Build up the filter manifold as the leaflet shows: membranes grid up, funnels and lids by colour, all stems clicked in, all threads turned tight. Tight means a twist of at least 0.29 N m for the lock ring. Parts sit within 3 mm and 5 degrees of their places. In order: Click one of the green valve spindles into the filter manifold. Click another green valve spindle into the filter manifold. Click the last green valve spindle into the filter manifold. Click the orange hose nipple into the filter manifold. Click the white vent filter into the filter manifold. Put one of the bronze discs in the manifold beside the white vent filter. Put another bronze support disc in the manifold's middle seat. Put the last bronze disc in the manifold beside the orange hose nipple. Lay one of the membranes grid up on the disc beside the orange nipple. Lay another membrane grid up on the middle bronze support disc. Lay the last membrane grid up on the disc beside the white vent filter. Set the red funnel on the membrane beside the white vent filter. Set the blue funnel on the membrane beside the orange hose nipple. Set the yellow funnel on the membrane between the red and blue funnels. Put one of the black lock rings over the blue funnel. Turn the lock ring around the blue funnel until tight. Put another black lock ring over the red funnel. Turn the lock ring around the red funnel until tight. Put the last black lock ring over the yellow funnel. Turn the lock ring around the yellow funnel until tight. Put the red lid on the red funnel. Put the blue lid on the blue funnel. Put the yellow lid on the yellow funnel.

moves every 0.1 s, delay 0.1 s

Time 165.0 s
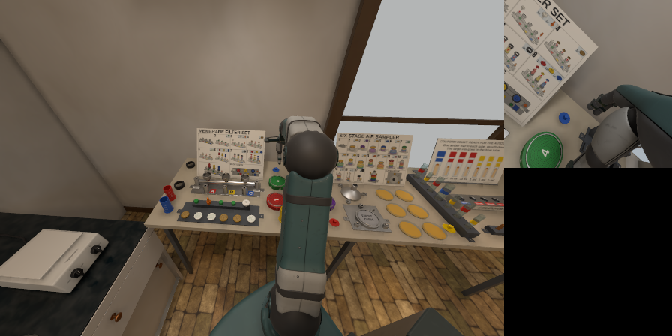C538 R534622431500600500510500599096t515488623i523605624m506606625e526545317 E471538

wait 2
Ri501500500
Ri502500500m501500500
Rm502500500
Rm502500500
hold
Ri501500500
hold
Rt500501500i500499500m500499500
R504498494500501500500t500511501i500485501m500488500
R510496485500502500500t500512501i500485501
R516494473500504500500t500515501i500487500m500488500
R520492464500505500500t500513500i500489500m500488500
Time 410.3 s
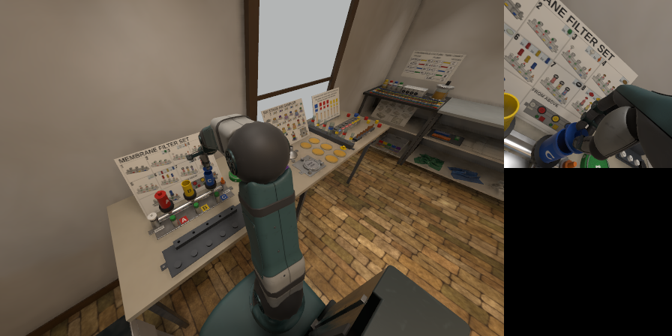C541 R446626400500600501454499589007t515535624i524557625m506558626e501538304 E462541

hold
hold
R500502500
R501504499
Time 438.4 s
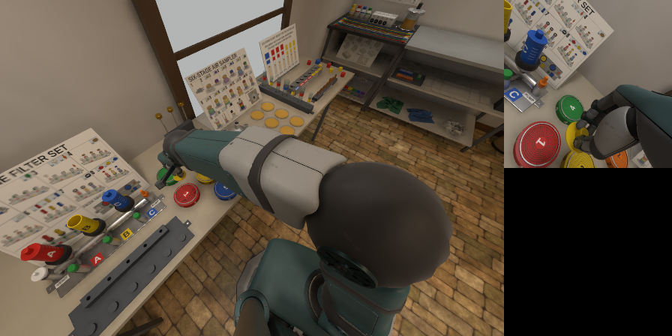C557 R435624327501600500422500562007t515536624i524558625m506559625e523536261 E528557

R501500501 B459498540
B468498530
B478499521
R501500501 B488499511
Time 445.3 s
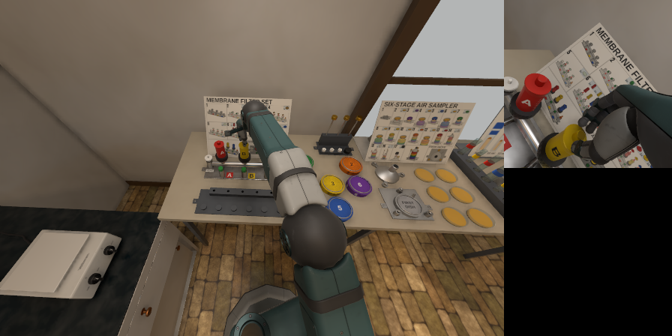C553 R490623383500600500475500597021t515529624i524565625m506565625e522569270 E571552

R499463472500499500500t500471500i500529500m500528500
R498471459500498500500t501467499i500531500m500535500
R498483449500497500500t500474498i500522499
R498492446499497500500
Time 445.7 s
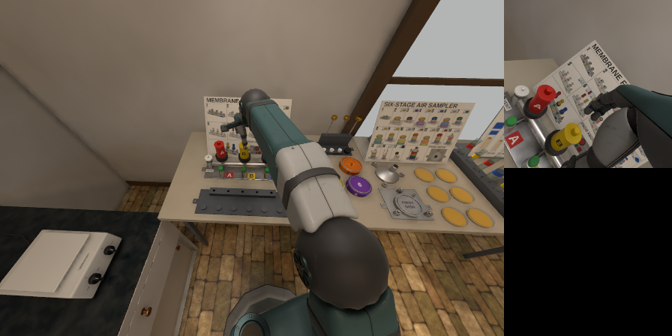C553 R489610370500600501473499596086t515497625i524598626m506599626e524556260 E571552

R498497447499497500500t500495499i500505499
R497506460
R498513475499498500500
R499511489
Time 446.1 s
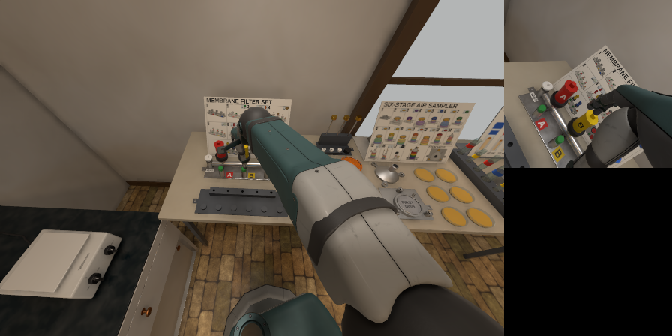C552 R488610351500600501470499595096t515488623i524606624m506606625e527541242 E571552

R499504496
hold
hold
hold
hold
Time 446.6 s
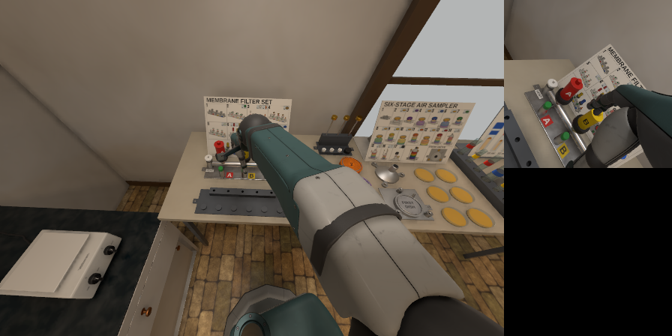C553 R488612349500600500469500595096t515488623i524606624m506606625e527540240 E571552

R500500500
R499500501
hold
hold
hold
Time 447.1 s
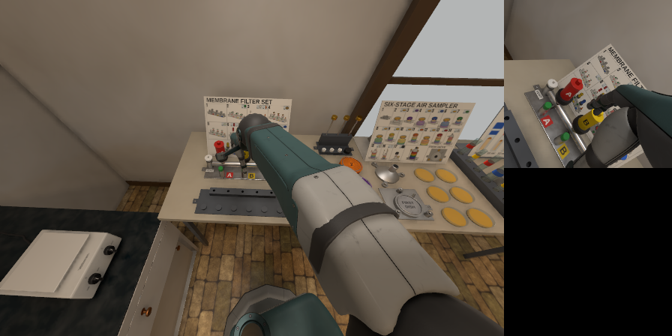C553 R488612349500600500469500595096t515488623i524606624m506606625e527541240 E571552

hold
hold
hold
hold
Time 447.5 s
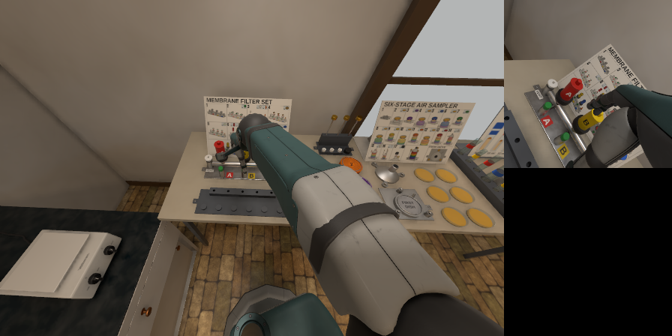C553 R488612349500600500469500595096t515488623i524606624m506606625e527541240 E571552

hold
hold
hold
hold
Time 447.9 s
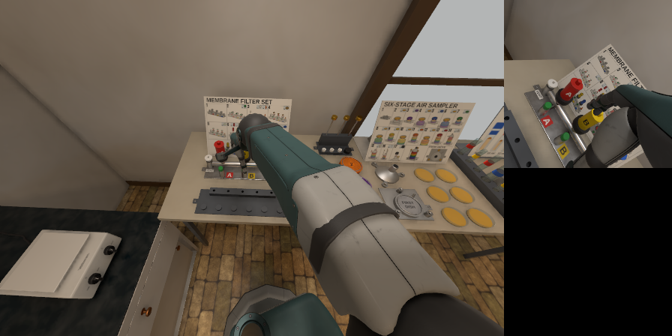C553 R488612349500600500469500595096t515488623i524606624m506606625e527541240 E571552

done
